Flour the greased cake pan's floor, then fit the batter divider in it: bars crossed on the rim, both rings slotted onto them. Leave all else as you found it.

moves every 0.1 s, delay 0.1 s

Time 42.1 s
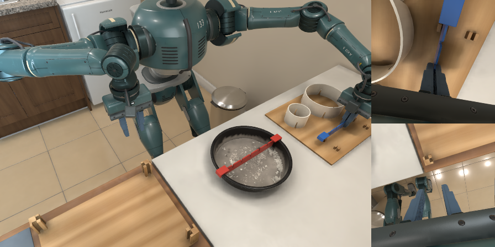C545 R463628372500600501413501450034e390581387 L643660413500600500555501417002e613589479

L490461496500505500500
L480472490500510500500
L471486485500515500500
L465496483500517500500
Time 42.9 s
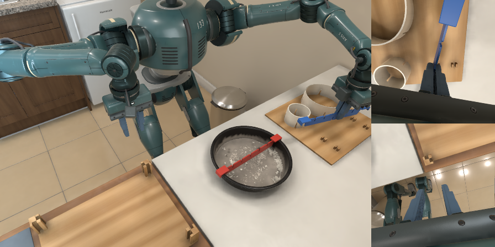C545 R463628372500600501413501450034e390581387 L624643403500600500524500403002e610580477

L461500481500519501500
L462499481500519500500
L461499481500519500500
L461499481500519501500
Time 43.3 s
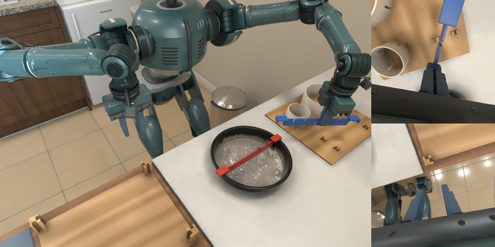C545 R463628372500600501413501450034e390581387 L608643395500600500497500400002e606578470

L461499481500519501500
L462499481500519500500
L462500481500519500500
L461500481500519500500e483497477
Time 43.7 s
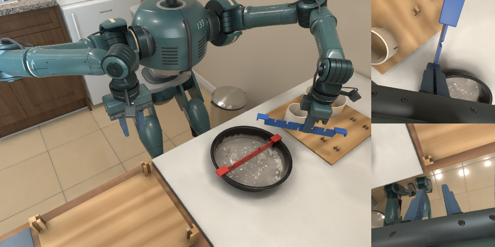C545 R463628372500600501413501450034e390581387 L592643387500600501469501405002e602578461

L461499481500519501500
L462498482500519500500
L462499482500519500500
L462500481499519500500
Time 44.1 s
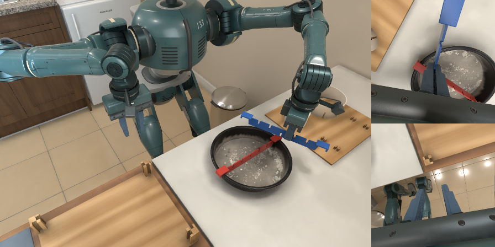C545 R463628372500600501413501450034e390581387 L575643380500600501444501417002e594578451

L461505481500519501500
L463508482500518501500
L470510486500515500500
L479508490499511500500
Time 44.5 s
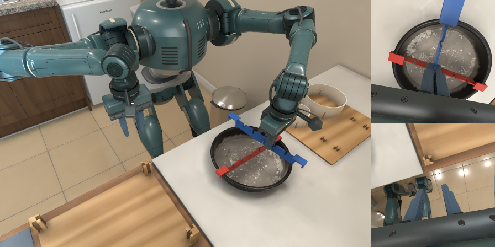C545 R463628372500600501413501450034e390581387 L559644372500600501423501436002e585581441

L489506495500506500500
L497502498
hold
hold
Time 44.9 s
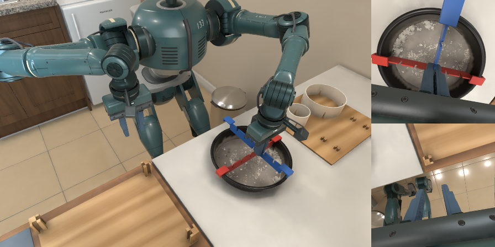C545 R463628372500600501413501450034e390581387 L553647369500600501417501444002e581582438

L500505501
L499511501499500501500
L499518501
L499521501e501506499
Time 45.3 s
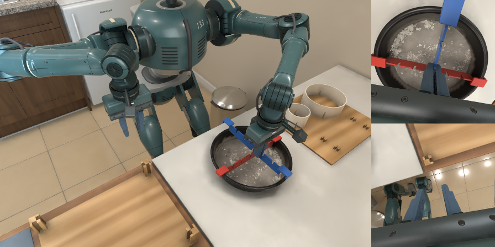C545 R463628372500600501413501450034e390581387 L553650369500600500417500444002e582583438

L499523501
L499520500
L500515500
L501509500
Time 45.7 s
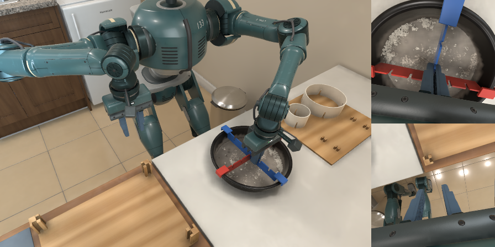C545 R463628372500600501413501450034e390581387 L553659369499600500417500444002e582587437

L500504500
hold
hold
L500501500500500501516
hold
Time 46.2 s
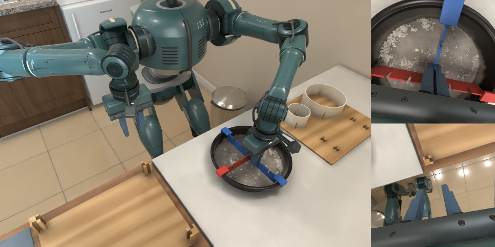C545 R463628372500600501413501450034e390581387 L553660369500600500417499444002e582588437

hold
hold
L500498500
L500490500
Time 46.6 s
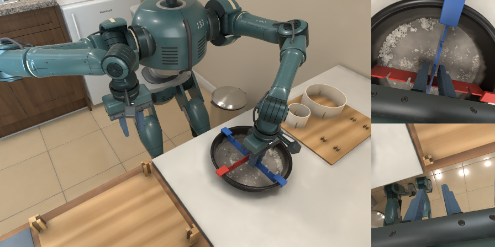C545 R463628372500600501413501450034e390581387 L553660369499600499417499444018e582588437

L501480501
L504470505
L510466511500501500500
L522474522
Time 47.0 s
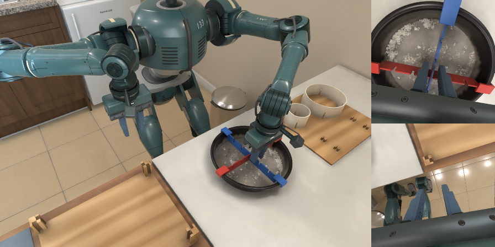C545 R463628372500600501413501450034e390581387 L554651371499600499417499444018e585582440

L533485532501501499508
L539493538501502499500e533490538
L540497540e533492543
L540499541500502500500e531497544
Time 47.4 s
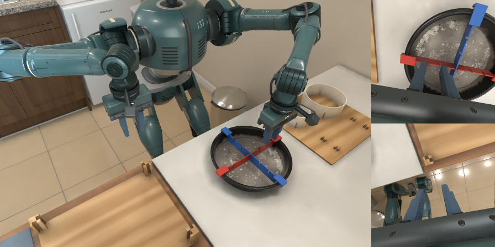C545 R463628372500600501413501450034e390581387 L568645384500600500416500446026e598578455

L540500541e528500545
L541500541501501500500e524501545
L541501541501501500500
L541501541501502500500
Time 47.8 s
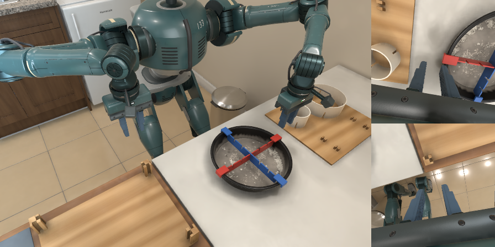C545 R463628372500600501413501450034e390581387 L585645402500600500415499448026e609579475

L540501541
L540500540500501499500
L540500541500502499500
L540500541501502500500e505510545
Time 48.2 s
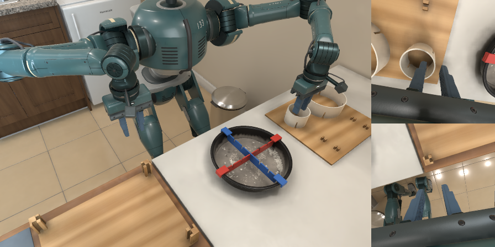C545 R463628372500600501413501450034e390581387 L599645417500600499414500449026e613582490

L539500540e502510541
L532500532501501500500e500509533
L523501524
L512500512
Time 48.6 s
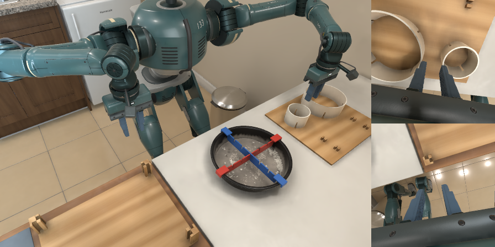C545 R463628372500600501413501450034e390581387 L615645433500600500413500451026e615587508

hold
L501500500
hold
L500502500
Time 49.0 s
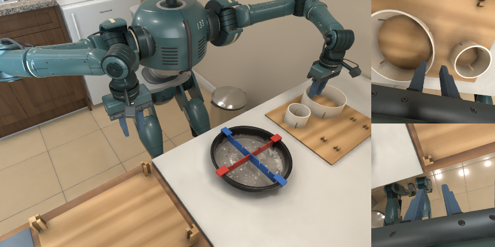C545 R463628372500600501413501450034e390582387 L618645436500600500412500452026e614588511

L501508499
L501517499
L501523499
L501525499
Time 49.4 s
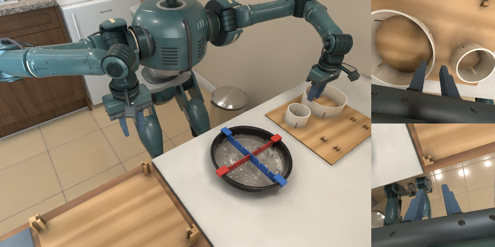C545 R463628372500600501413501450034e390582387 L618650435500600501412500452026e615589510

L501520499
L500513500
L500506500
hold
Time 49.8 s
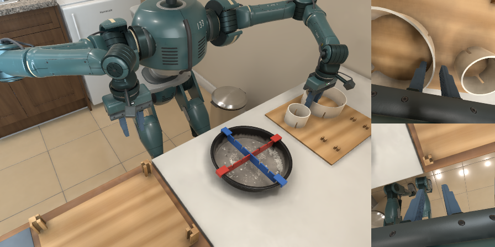C545 R463628372500600501413501450034e390582387 L619657435500600501412500452026e615591509

L500500500
L500500500500500500474
hold
hold
hold
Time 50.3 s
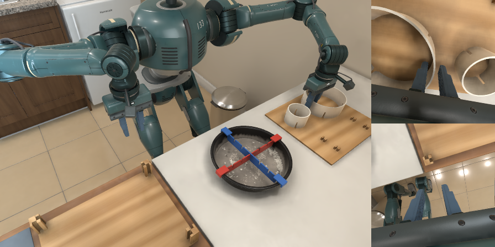C545 R463628372500600501413501450034e390582387 L619657435500600501412500452017e615591509

hold
hold
hold
hold
L500492500
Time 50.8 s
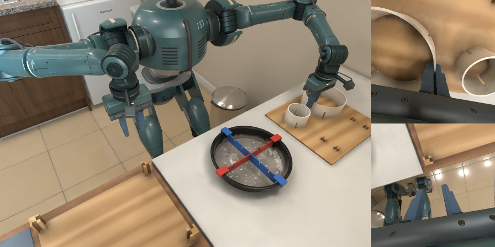C545 R463628372500600501413501450034e390582387 L619657435500600500412500452002e615591509

L500483500
L499468500e498489503
L496458498500501500500
L486463490500504499500
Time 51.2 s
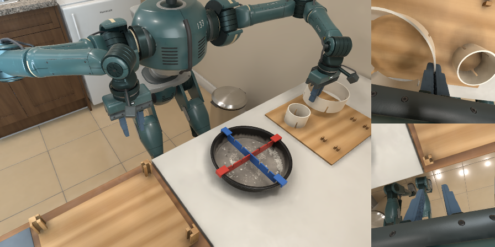C545 R463628372500600501413501450034e390581387 L619648435500600500412500452002e615589510

L474476482500506499500
L463488475500508500500
L457495471500510500500
L454499469500511500500e496486463
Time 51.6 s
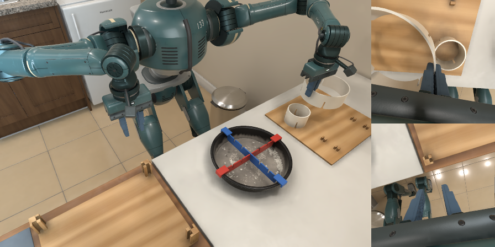C545 R463628372500600501413501450034e390581387 L604639426501600500407501462002e614583500

L453499468500511500500e493484460
L453499469500510501500e491487459
L454499469500510501500e488489458
L454499469500511500500e485491456
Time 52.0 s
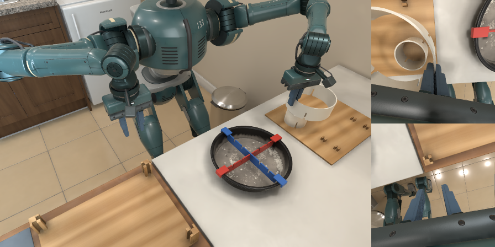C545 R463628372500600501413501450034e390581387 L587639414500600501403500475002e612578487

L453499468500511500500e482492456
L453499469500510500500e480494457
L454499469499510500500e477495458
L453499469499511500500e474496459
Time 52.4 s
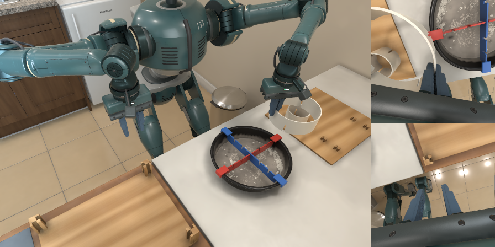C545 R463628372500600501413501450034e390581387 L568638401501600501401501490002e604575468

L453499469500511500500e471498460
L454499469500510500500e468500461
L455500469500510501500e466503463
L457504472500510501500e467506467
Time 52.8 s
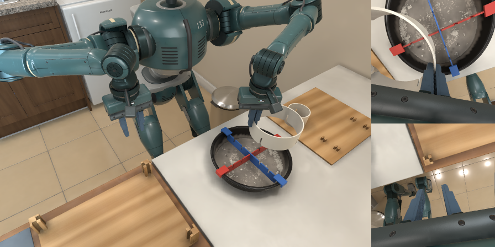C545 R463628372500600501413501450034e390581387 L546638386500600501400500507002e588574447

L461508474499509500500e468508470
L470511480499507500500e474507478
L480510486499505500500e482508485
L490506493e491505493
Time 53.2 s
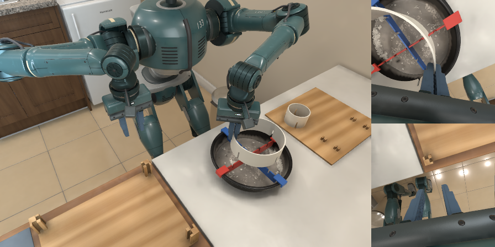C545 R463628372500600501413501450034e390581387 L533641378500600501402500517002e579577438

hold
R500500500
hold
L500500500
L500503501
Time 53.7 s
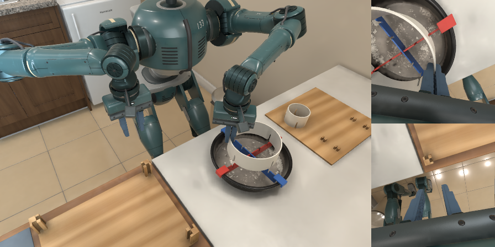C545 R463628372500600501413501450034e390581387 L532642377500600500402500519002e577578436

L501507501
L501513501501500499500
L501518501
L500521501
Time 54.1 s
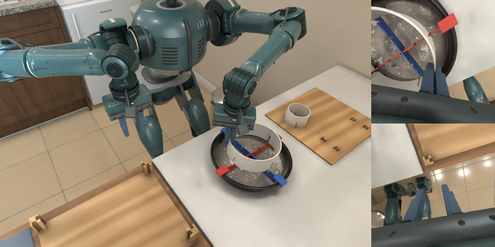C545 R463628372500600501413501450034e390582387 L532645377500600501402500519002e577579436

L500521501
L500520500
L500518500
L500514500
